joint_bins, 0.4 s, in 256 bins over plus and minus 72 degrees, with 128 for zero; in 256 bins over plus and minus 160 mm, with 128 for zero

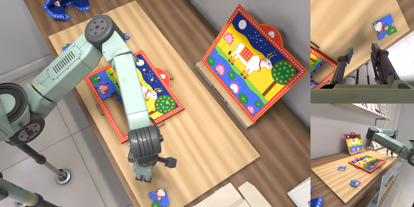R joints -16 109 79 120 68 90 -64, 496 -293 900, -1 1 -100, -67 -75 0, 50. Torso joints 593. Base. Camera 406 -505 1764, 24 41 -88, 87 -50 0

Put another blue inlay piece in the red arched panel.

150 130 136 109 129 127 121 106 128 128 128 128
